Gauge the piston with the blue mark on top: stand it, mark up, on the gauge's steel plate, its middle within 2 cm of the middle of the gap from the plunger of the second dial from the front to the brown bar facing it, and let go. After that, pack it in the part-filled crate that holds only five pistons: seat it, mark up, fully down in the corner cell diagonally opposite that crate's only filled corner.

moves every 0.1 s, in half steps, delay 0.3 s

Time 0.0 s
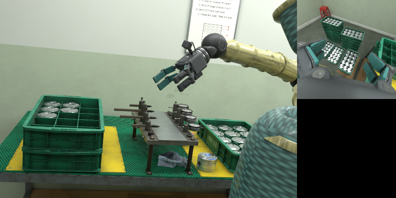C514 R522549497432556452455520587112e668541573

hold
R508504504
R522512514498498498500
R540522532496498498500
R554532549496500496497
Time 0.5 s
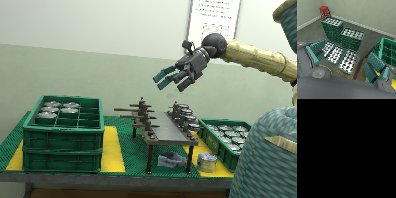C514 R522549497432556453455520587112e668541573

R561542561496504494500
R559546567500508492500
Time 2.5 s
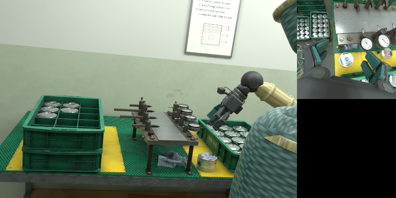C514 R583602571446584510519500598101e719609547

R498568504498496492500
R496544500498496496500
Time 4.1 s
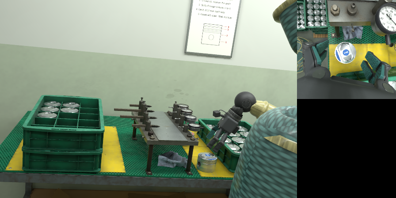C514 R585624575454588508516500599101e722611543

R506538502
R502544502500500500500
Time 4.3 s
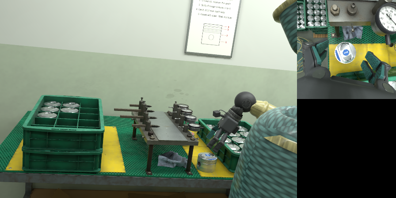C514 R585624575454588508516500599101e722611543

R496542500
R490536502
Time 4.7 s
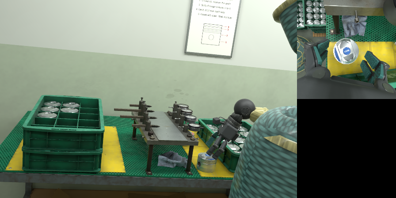C514 R586633575454588507515500599098e724613540

R486526500
R488520500
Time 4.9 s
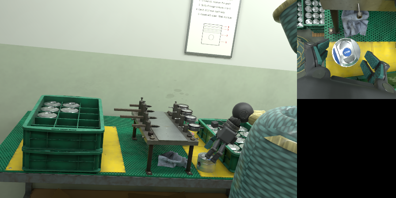C514 R584637576454588507515500599098e724612540

R492510500
hold
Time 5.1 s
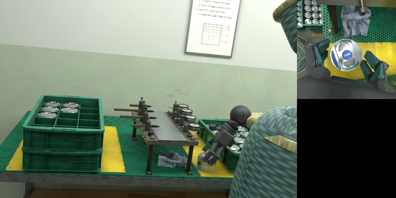C514 R582641576454588507515500599095e723611541

hold
R500498498500500500483
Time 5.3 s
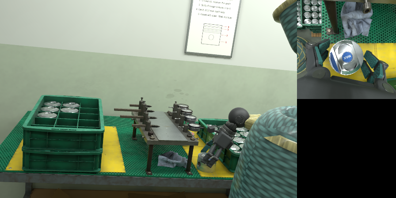C514 R582642576454588507515500599095e723611542

hold
R500500500
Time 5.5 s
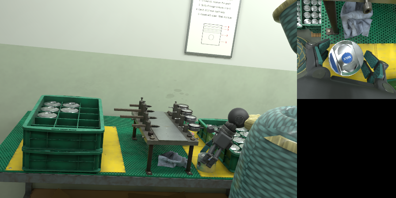C514 R581642576454588507515500599095e723611542

hold
hold
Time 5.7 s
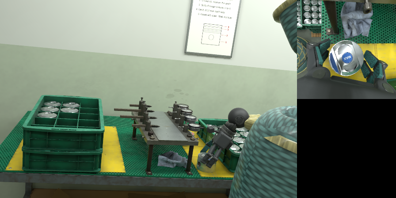C514 R581642576454588507515500599086e723611542

hold
R502480500500500500490
R508458502
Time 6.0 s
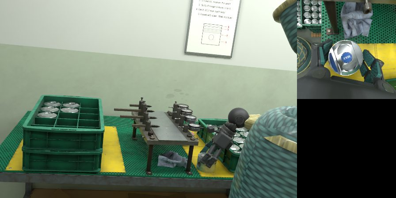C514 R581642576454588507515500599084e723611542

R516430502
R524408504
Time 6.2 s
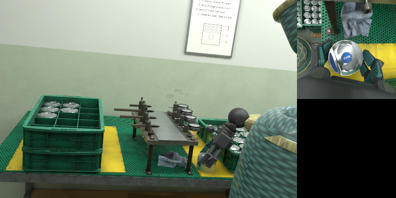C514 R582642576454588507515500599084e723611542

R520394504
R508390502
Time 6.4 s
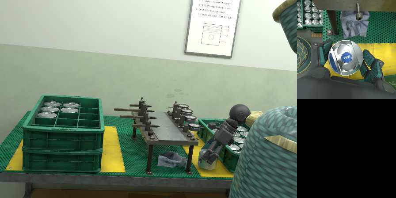C514 R583636576454588507515500599084e723611542

R500388500
R498388498
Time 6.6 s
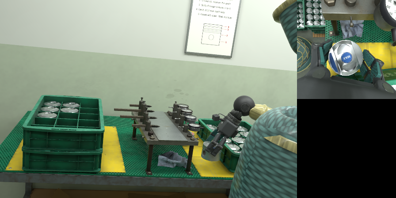C514 R586626577453588507515500599084e723612542

R494386500
R486390502
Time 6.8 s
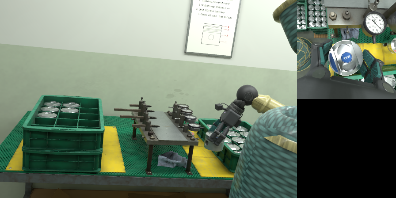C514 R586611577454588507515500599084e720608546

R462402508
R436420515
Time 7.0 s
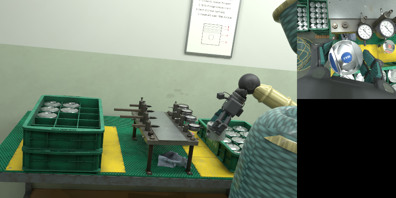C514 R586599577453588507515500599084e716604550

R412450521
R398476523
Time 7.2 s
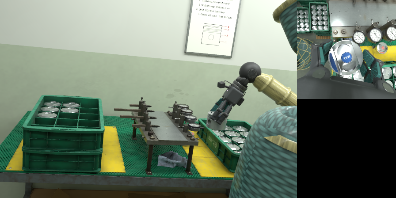C514 R583588578453588507515501599084e712597555

R396492523
R394498525
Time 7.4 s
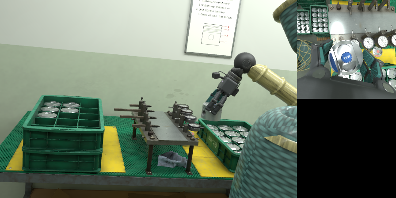C514 R576583580454589506515501599084e709592559

R394500525
R396502525
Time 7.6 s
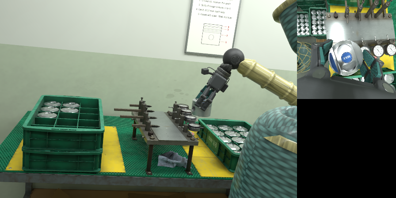C514 R562582583454589506515501599084e698578566

R410512527
R426522529
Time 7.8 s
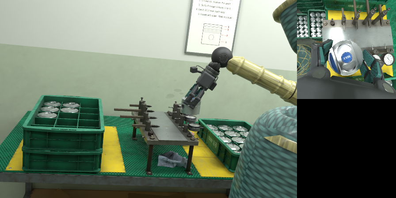C514 R553582586454589506515501599084e694573569

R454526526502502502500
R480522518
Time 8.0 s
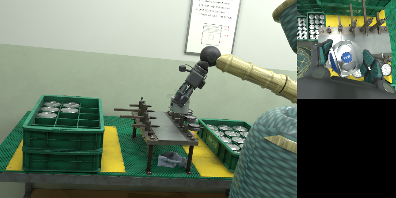C514 R542582588454589506515501599084e685566572

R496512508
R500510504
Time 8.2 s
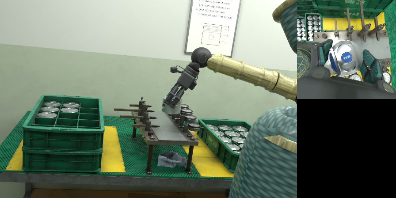C514 R534586593454589507515501599083e677560575

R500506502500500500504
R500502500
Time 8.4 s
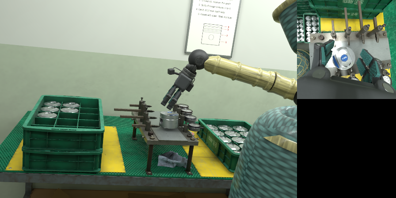C514 R534588594454588507516500599074e677561575

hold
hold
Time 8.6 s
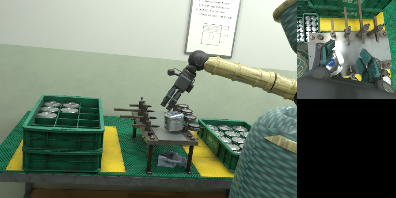C514 R534588594454588507516500599074e677561575

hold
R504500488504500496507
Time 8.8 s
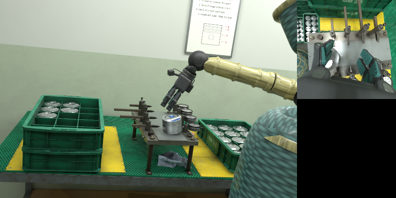C514 R534588594454588507516500599078e677561575

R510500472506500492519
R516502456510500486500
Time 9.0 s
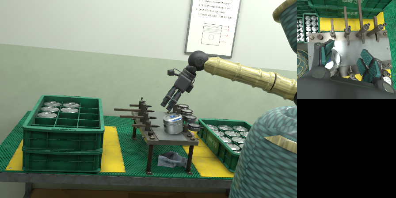C514 R534589594454588507516500599078e677561575

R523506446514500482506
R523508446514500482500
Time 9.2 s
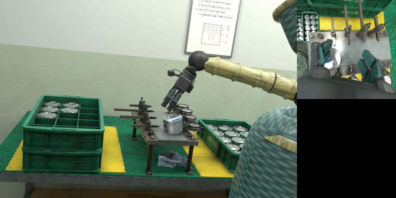C514 R535589591456589509516498599095e677561575

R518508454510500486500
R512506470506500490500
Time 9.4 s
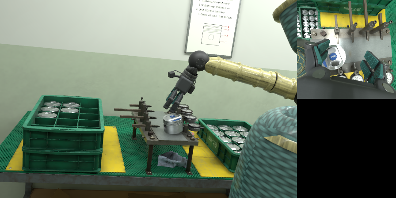C514 R537589586462591514515491598101e677559575

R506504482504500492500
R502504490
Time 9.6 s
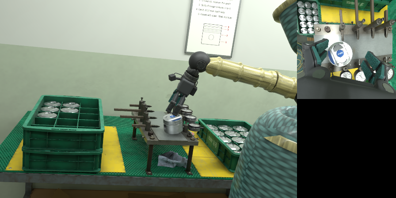C514 R539590581467593518515486598101e676558575

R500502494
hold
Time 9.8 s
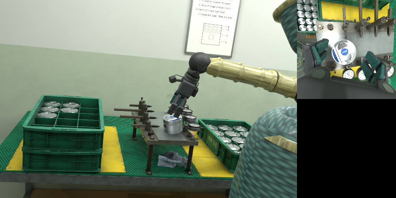C514 R540591579469593520515484598101e676557575

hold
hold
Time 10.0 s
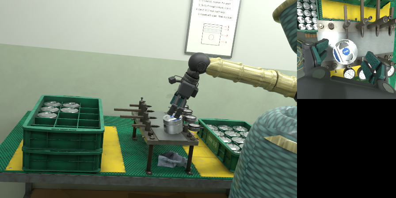C514 R540591578470593520515484598101e676557575

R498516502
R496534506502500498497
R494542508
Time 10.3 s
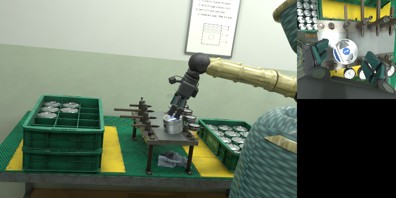C514 R540591578470593520515484598101e676557575

R494542506500500500496
R498538504
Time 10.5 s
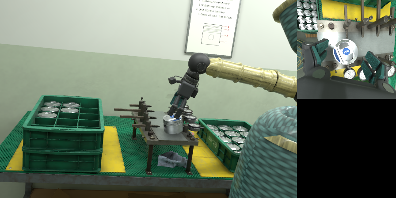C514 R540594579470593520514484598101e675558575

R498530504
R498516502
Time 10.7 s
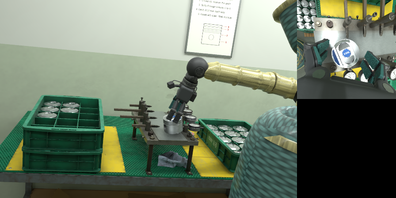C514 R539597580471593520514483598098e675558575

hold
hold
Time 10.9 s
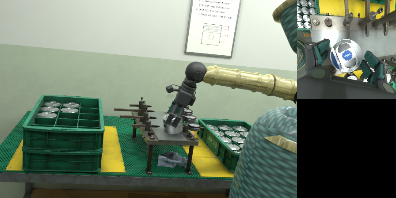C514 R539603580471593520514484598097e675560576

R500498500500500500480
hold
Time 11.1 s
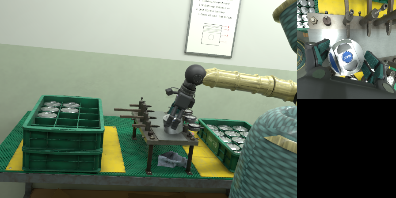C514 R539604581471593520514484598097e675560576

hold
hold
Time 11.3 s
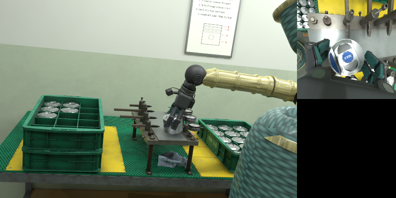C514 R539604581470593520514484598097e675560576

hold
hold
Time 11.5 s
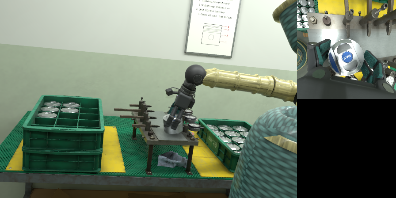C514 R539604581470593520514484598084e675560576

R500490498498500504490
R500480500496500510500
R498470508492500516500
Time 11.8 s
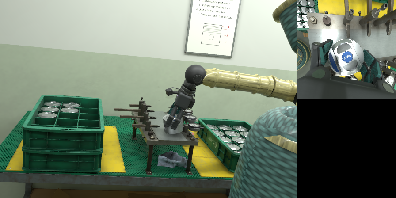C514 R539604581470593520514484598083e675560576

R496466516488500520500
R492476526486500520500
